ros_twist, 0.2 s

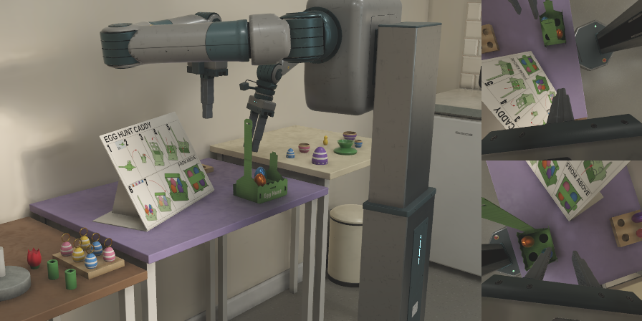R 472 -181 153, 15 20 -97, 82 -58 1, 54. L 446 104 312, 0 0 -100, -98 22 0, 0. Base. Camera -635 1585 661, 53 -81 -26, -84 -55 0

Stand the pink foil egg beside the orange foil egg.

right_twist: {linear: {x: 0.216, y: -0.063, z: 0.016}, angular: {x: 0.06, y: -0.06, z: -0.23}}
right_gripper: {position: 0.054}
left_twist: {linear: {x: 0.000, y: 0.000, z: 0.000}, angular: {x: 0.00, y: 0.00, z: 0.00}}
left_gripper: {position: 0.000}
cmd_vel: {linear: {x: 0.000, y: 0.000}, angular: {z: 0.00}}
